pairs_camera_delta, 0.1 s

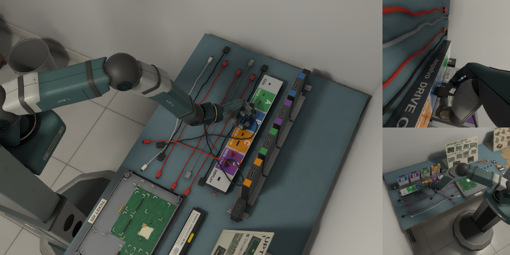R 216 -21 1537, 77 57 30, 53 -82 21, 9, tips 16 30 107, 18 63 107, 6 45 63. Base. Camera 1431, -7 -44 -89

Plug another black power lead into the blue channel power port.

position x=+0 y=+4 z=+4 rotation rx=-0.8 ry=-0.6 rz=-0.2 grip=-9 thumb thumb_x=+5 thumb_y=+20 thumb_z=-11 index index_x=+3 index_y=-17 index_z=-9 middle middle_x=+0 middle_y=+0 middle_z=+0 | base forward=+0 left=+0 turn_left=+0.0
